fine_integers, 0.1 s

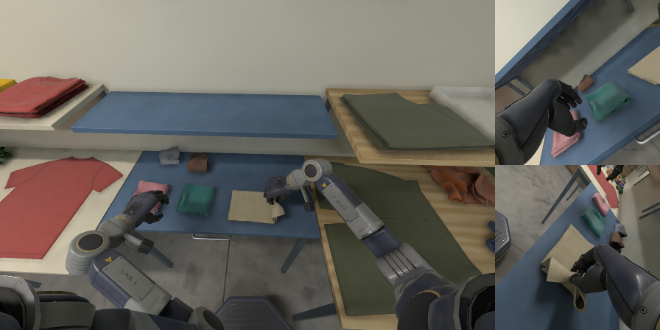R 485 -109 873, 15 -7 -99, 6 100 -7, 1, tips 16 40 124, 23 56 126, 5 55 125, -12 49 121, -27 51 109. L 414 287 942, 39 -8 -92, -90 19 -40, 30, tips 15 -24 124, 21 -70 125, 4 -69 125, -12 -70 121, -27 -71 109. Base. Head 0 48. Camera 111 -1 1501, 67 0 -75, 0 -100 0
48540,-10907,87298,846,29887,-1059,93,1596,3989,12417,2264,5633,12559,471,5531,12543,-1217,4890,12146,-2719,5141,10927,41365,28710,94224,-17943,22069,-4632,3038,1520,-2408,12405,2142,-6960,12491,398,-6932,12529,-1229,-6997,12148,-2738,-7140,10874,0,0,0,-15,8391

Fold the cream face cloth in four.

48694,-8957,87850,657,29633,-1870,0,2067,7731,10329,1957,3567,11566,501,4358,11966,-1215,4886,12142,-2714,5061,10927,41376,28718,94208,-17942,22068,-4637,3021,1498,-2351,12413,2098,-7011,12495,397,-7004,12516,-1227,-7001,12145,-2730,-7146,10872,13,0,1,-30,8408
